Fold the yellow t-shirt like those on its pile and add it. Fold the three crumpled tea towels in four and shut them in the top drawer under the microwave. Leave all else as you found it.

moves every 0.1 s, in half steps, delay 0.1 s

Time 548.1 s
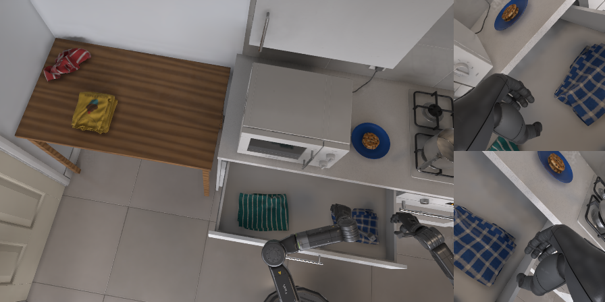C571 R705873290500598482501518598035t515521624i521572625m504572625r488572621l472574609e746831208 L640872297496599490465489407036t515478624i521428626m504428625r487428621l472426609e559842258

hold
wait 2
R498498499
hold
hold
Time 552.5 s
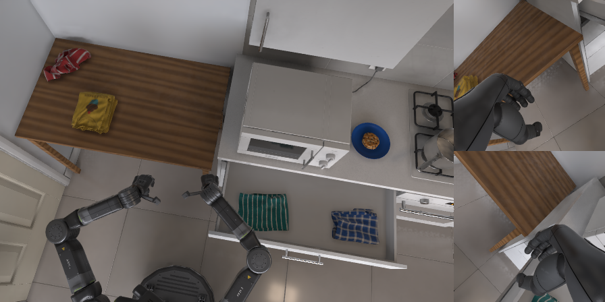C571 R486873329502598483487517598035t515521624i521572625m504572625r488572621l472574609e542830252 L421873327498599489478489403036t515478624i521428626m504428625r487428621l472426609e350842277

B496545504
B497540504
B497535504
B497530503
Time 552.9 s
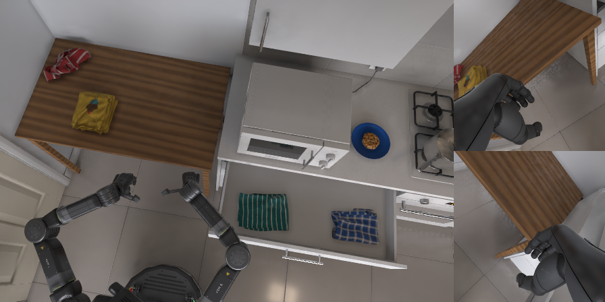C571 R467873331503598483486517597035t515521624i521572625m504572625r488572621l472574609e523830255 L402873328498599489479489403036t515478624i521428626m504428625r487428621l472426609e330842277

B497526503
B498521502
B499516501
R501498498 B499511501
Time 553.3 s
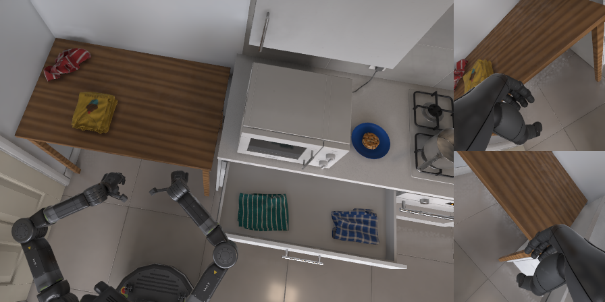C571 R455873332503598483485517597035t515521624i521572625m504572625r488572621l472574609e511830256 L390872328498599489480489403036t515478624i521428626m504428625r487428621l472426609e318842277

B500506501
B502502501
B507502501
B513503503
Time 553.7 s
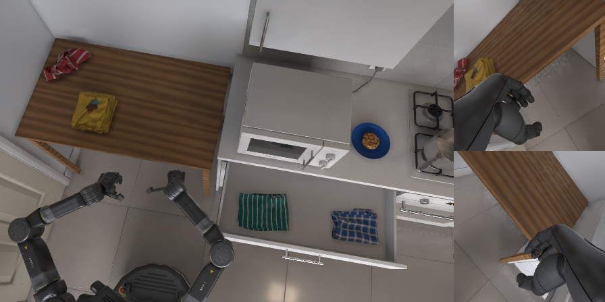C571 R453873333503599483485517597035t515521624i521572625m504572625r488572621l472574609e508830257 L388872329498599489480489403036t515478624i521428626m504428625r487428621l472426609e315842277

B521505506
B529507508
B536509510
B542511511
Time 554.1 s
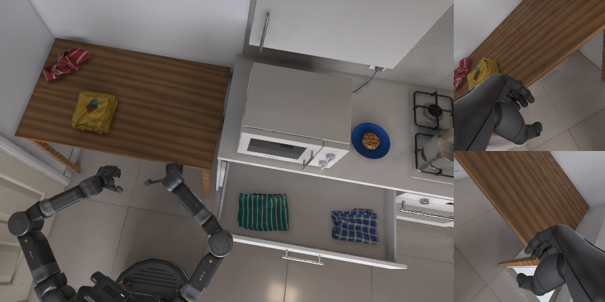C571 R450873343503599483483517597035t515521624i521572625m504572625r488572621l472574609e505830267 L385872338498599489482489402036t515478624i521428626m504428625r487428621l472426609e313842284

B547512513
B551513514
B555514515
B559515516
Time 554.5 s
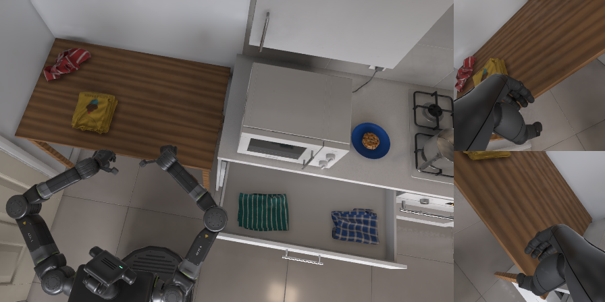C571 R441873365503598483480517596035t515521624i521572625m504572625r488572621l472574609e500830289 L377873358498599489486489402036t515478624i521428626m504428625r487428621l472426609e307842300

B562515517
B563516517
B564516517
B563516517
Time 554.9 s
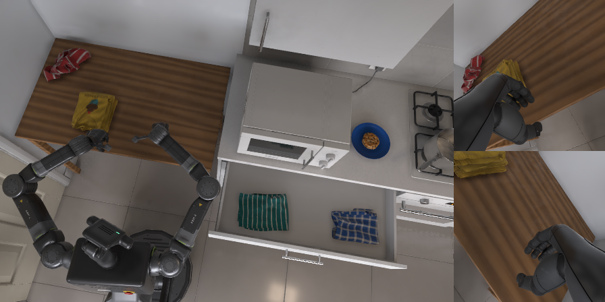C571 R430873393504598483475517595035t515521624i521572625m504572625r488572621l472574609e492830320 L365873383499599489490489401036t515478624i521428626m504428625r487428621l472426609e299842321

B562516517
B560515516
B557514515
B553513515
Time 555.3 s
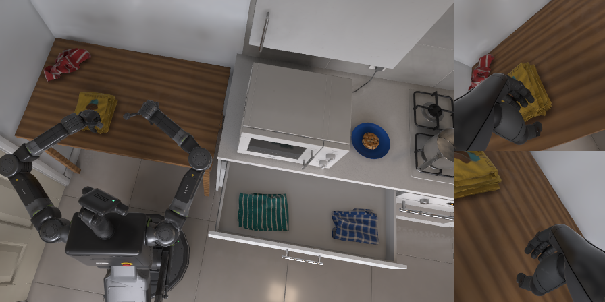C571 R417873420505598483471517594035t515521624i521572625m504572625r488572621l472574609e483830350 L353873406499599489495489401036t515478624i521428626m504428625r487428621l472426609e289842342

B548513513
B544511512
B538509510
B532508509
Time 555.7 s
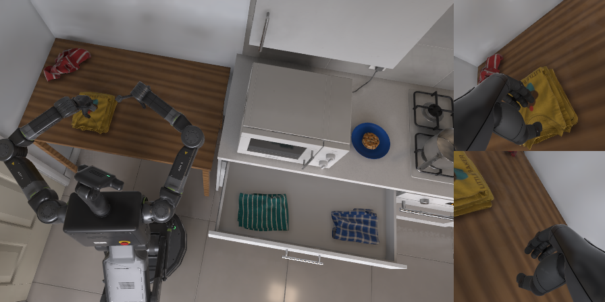C571 R406873440506598484467517593035t515521624i521572625m504572625r488572621l472574609e474830374 L342873424500599489499489401036t515478624i521428626m504428625r487428621l472426609e281842358

B524506507
B517504505
B509502502
hold
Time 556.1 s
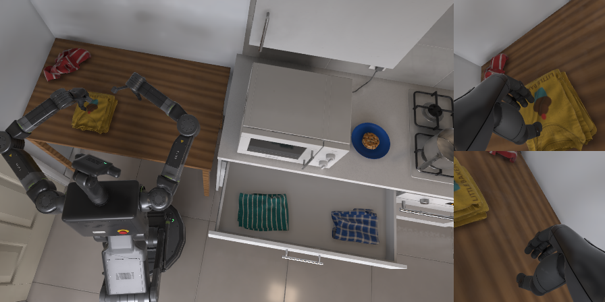C571 R400873449506598484465517592035t515521624i521572625m504572625r488572621l472574609e469830386 L337873433500599489501489401036t515478624i521428626m504428625r487428621l472426609e276842366

hold
hold
hold
hold
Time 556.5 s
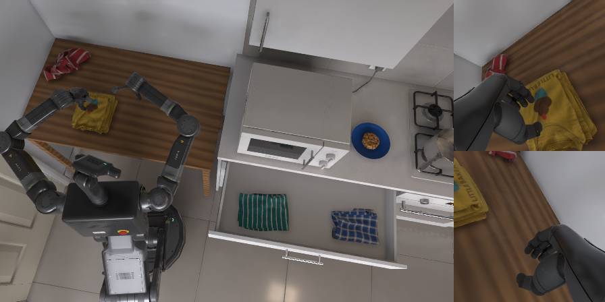C571 R400873449506599484466517592035t515521624i521572625m504572625r488572621l472574609e469830387 L337872432500599489501489401036t515478624i521428626m504428625r487428621l472426609e276842367

hold
hold
hold
L485496507502498501500
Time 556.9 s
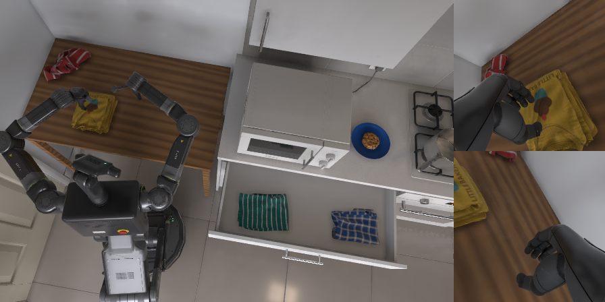C571 R400873449506598484465517592035t515521624i521572625m504572625r488572621l472574609e469830387 L337873433500599489501489401036t515478624i521428626m504428625r487428621l472426609e276842367

R501498498 L467496518503496500500
L452498525503494500500
L446496527503492500500
L439494530504492501500
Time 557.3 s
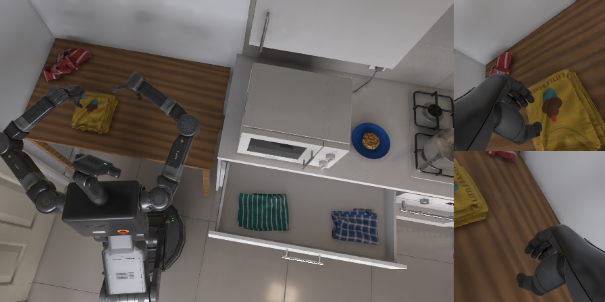C571 R400873450506598484466517592035t515521624i521572625m504572625r488572621l472574609e469830387 L330873437500600490504490401036t515478624i521428626m504428625r487428621l472426609e275843366

L435494534506492502500
L431494536506490502500
L427494539504490501500
L423494541504490501500e493498492
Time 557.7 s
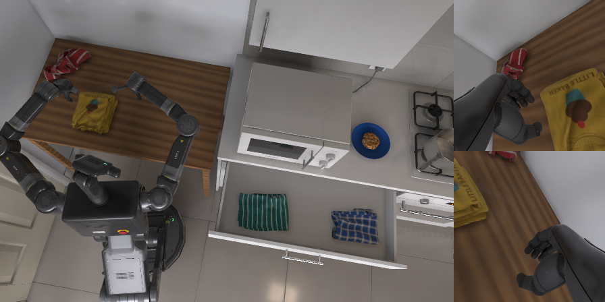C571 R400873449506598484465517592035t515521624i521572625m504572625r488572621l472574609e469830387 L316872444500600494510494401036t515478624i521428626m504428625r487428621l472426609e272844363

L422496539506490502500e497496498
L422494539506488502500e500498500
L423494541506488502500e503500502
L426494540506490502500
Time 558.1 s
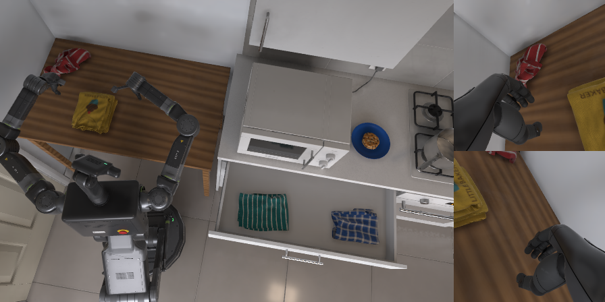C571 R400873449506598484465517592035t515521624i521572625m504572625r488572621l472574609e469830387 L300871453500600496518497402036t515478624i521428626m504428625r487428621l472426609e271843362

L426494540506490502500
L430494538506490502500
L435494534506492502500
L439494532506492502500
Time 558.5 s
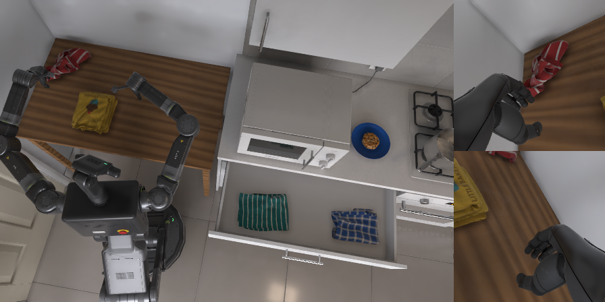C571 R400873450506598484466517592035t515521624i521572625m504572625r488572621l472574609e469830387 L284871462499600500525500403036t515478624i521428626m504428625r487428621l472426609e273843364

L446494527504492501500
L452494525504492501500
L460494521504494501500
L479496512
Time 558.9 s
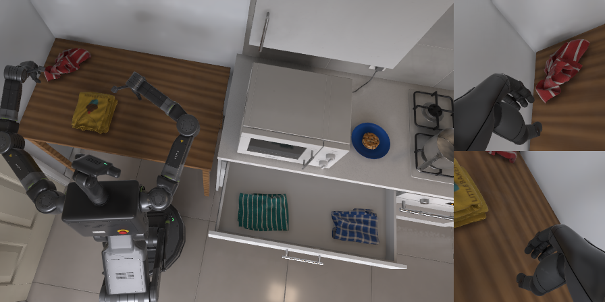C571 R400873449506598484466517592035t515521624i521572625m504572625r488572621l472574609e469830387 L273870468499600503530503405036t515478624i521428626m504428625r487428621l472426609e276843367

hold
L502496497
hold
L505496496
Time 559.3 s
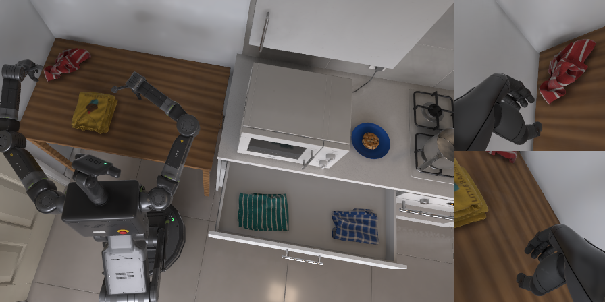C571 R400873449506598484466517592035t515521624i521572625m504572625r488572621l472574609e469830387 L271870469499600503530504405036t515478624i521428626m504428625r487428621l472426609e277842368

R506500502 L521498498
R508502506 L538498498
R511502508 L554498497e505496504
R513502509 L561498498
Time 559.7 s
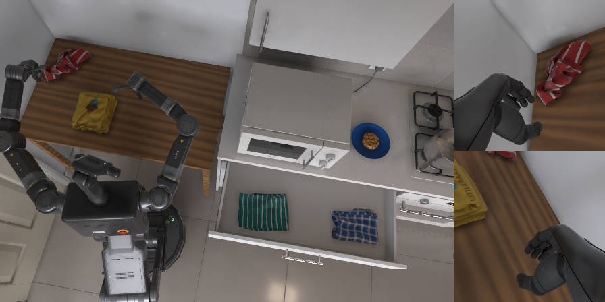C571 R401874450506598484465517592035t515521624i521572625m504572625r488572621l472574609e469830387 L276870469499600504530504405036t515478624i521428626m504428625r487428621l472426609e277843368

R515504511 L567498497
R516504512 L571500497
R515504513 L577502499
R515504513 L580502499
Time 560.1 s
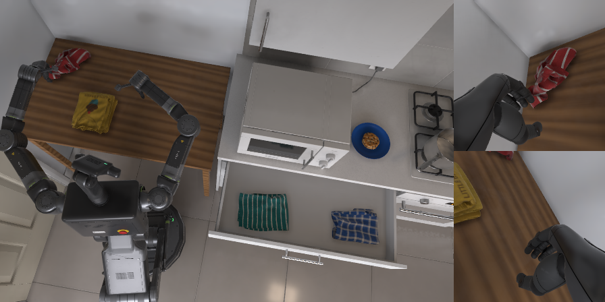C571 R404875453506598484466517592035t515521624i521572625m504572625r488572621l472574609e469832387 L290871469499600504531504405036t515478624i521428626m504428625r487428621l472426609e279842369

R515504513 L586502498
R516504512 L587504499e531496522
R516504512 L590504502500502500500e537494524
R516504512502500501500 L592504503500506500500e542496528
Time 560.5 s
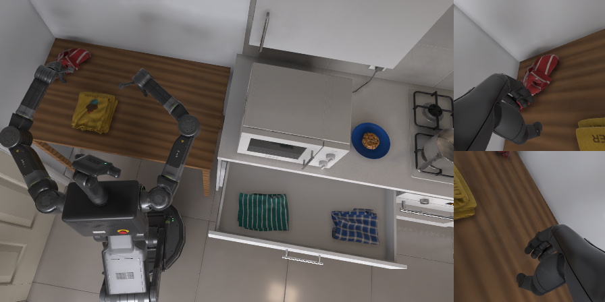C571 R407876456506598484465517592035t515521624i521572625m504572625r488572621l472574609e469833387 L307872470499600503531504405036t515478624i521428626m504428625r487428621l472426609e283843373

R516504512508498503500 L595504502498514499500e543500526
R516504512512498504500 L592510503496520499500
R515502511514498505500 L591508504497524500500
R513502509511498505500 L591510504497524500500
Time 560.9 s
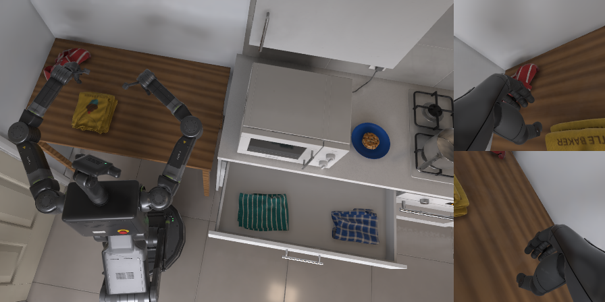C571 R410877460504599489464512593035t515521624i521572625m504572625r488572621l472574609e472834387 L326874471499600502520502402036t515478624i521428626m504428625r487428621l472426609e291842377

R513504509511498505500 L587512506497524500500
R511504508512498504500 L586514508496524499500
R512504507512498504500 L584514507498524499500
R512502507512498504500 L580512506498522499500e554502517
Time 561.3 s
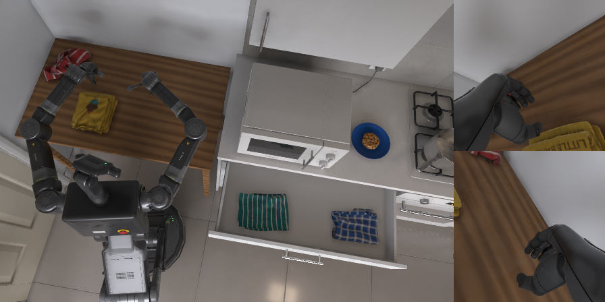C571 R412879462501600497463503593035t515521624i521572625m504572625r488572621l472574609e476836385 L344877473499600499503499400036t515478624i521428626m504428625r487428621l472426609e302844382

R510502507511498505500 L574512507498520499500e557500517
R510502507509498504500 L570512509498520499500
R509502504508498503500 L564514507498518499500
R506500505508498503500 L558512505498516499500
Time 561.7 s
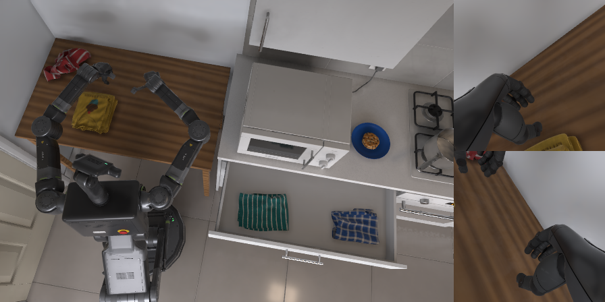C571 R414880464498600504461495592035t515521624i521572625m504572625r488572621l472574609e480839384 L360880475499600498488498401036t515478624i521428626m504428625r487428621l472426609e313844386

R505500504508498503500 L551510505499514502500
R503500502508498503500 L542508503500512500500
L524504500500508500500
hold
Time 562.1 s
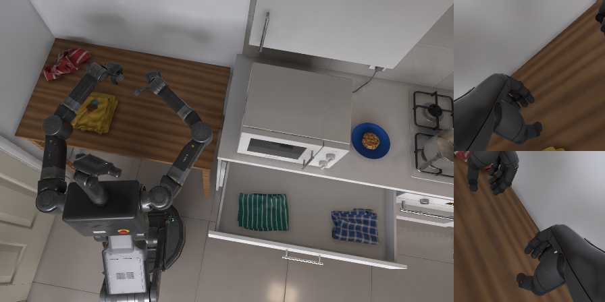C571 R416880466496599510460489591035t515521624i521572625m504572625r488572621l472574609e483840383 L370883476499600497479497402036t515478624i521428626m504428625r487428621l472426609e323845387

hold
L497496498
hold
hold
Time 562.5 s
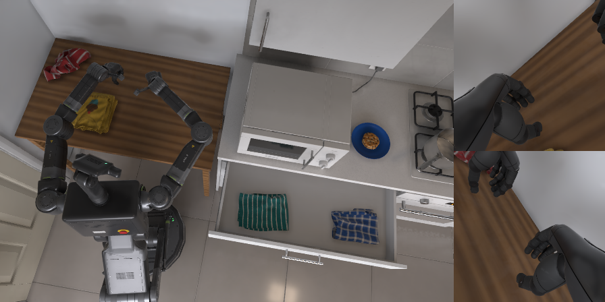C571 R415880466495599510460489591035t515521624i521572625m504572625r488572621l472574609e483840382 L370883476499600497478497402036t515478624i521428626m504428625r487428621l472426609e324846387

hold
hold
hold
R495496496 L495498496
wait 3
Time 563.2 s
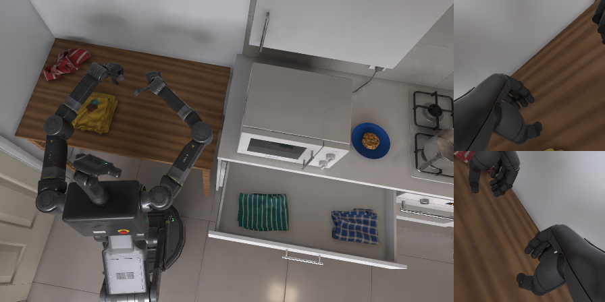C571 R415880466495599509460490591035t515521624i521572625m504572625r488572621l472574609e483840383 L370883476499600497478497402036t515478624i521428626m504428625r487428621l472426609e324846387

B501501501
B506505509
B517513523
L493500500 B529522539
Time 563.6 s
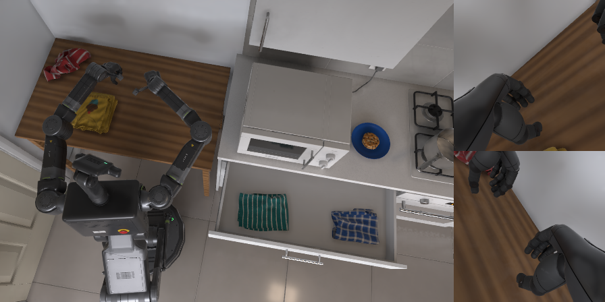C571 R412879467495599510459489590035t515521624i521572625m504572625r488572621l472574609e481840384 L366882477498600497480497402036t515478624i521428626m504428625r487428621l472426609e323846388

R488504506 B538531552
B545537562
B548540566
B546538564
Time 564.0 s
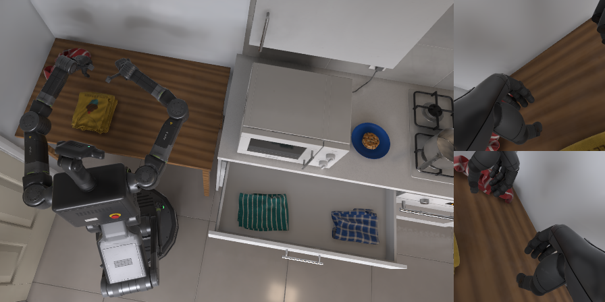C571 R369881485494599508445490583035t515521624i521572625m504572625r488572621l472574609e454840410 L322883487499600496495496400036t515478624i521428626m504428625r487428621l472426609e297846391

B541534558
B534528549
B525520535
B512510517
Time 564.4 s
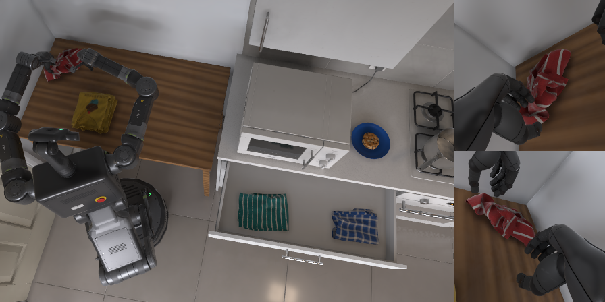C571 R325880494493599507433490573035t515521624i521572625m504572625r488572621l472574609e419840436 L278883490500600497511497401036t515478624i521428626m504428625r487428621l472426609e266845391

hold
hold
hold
hold
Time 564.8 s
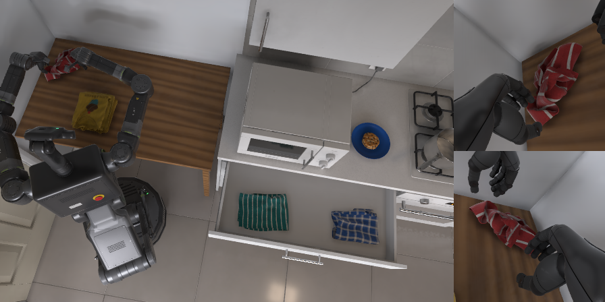C571 R321879494492599508432489572035t515521624i521572625m504572625r488572621l472574609e413840439 L275882489500600497512497401036t515478624i521428626m504428625r487428621l472426609e260845390

hold
hold
hold
hold
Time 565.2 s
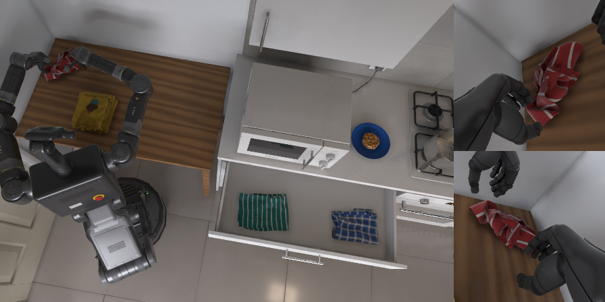C571 R320880495493599507431490572035t515521624i521572625m504572625r488572621l472574609e412840440 L274883489500600496513496401036t515478624i521428626m504428625r487428621l472426609e261846390

hold
hold
Ri500501500
Rt500495501i501507502m501503501r500498499
Rt499484502i502519502m501513502r500484491l502491498
